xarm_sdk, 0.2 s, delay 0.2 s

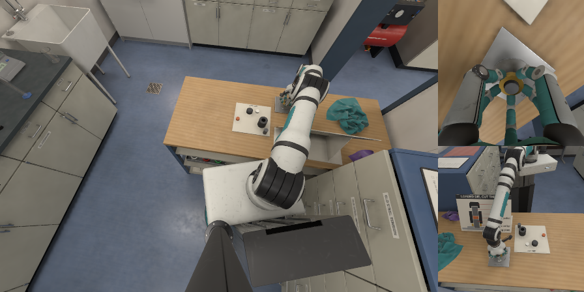R 648 -400 45, 0 0 -100, 81 -59 0, 39, tips 0 -28 146, 27 -9 146, 17 22 147, -16 22 146, -25 -8 146. Base. Camera 2 175 934, 40 -6 -92, -15 -99 0
arm.set_servo_cartesian([648.1, -399.6, 45.5, -179.8, -0.1, 54.2])
arm.set_gripper_position(211)
arm.move_thumb(0.0, -28.1, 146.4)
arm.move_index(26.9, -8.8, 146.4)
arm.move_middle(16.6, 22.5, 146.7)
arm.move_ring(-15.8, 21.7, 146.1)
arm.move_little(-25.2, -8.2, 146.0)
base.move(0.0, 0.0, 0.0)

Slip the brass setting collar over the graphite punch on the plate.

arm.set_servo_cartesian([647.7, -399.3, 32.4, -180.0, 0.0, 54.2])
arm.set_gripper_position(130)
arm.move_thumb(0.0, -13.0, 139.4)
arm.move_index(5.5, -3.9, 135.4)
arm.move_middle(2.5, 3.7, 134.8)
arm.move_ring(-2.0, 6.5, 136.1)
arm.move_little(-6.3, -2.9, 136.9)
base.move(-0.1, 0.0, 0.0)
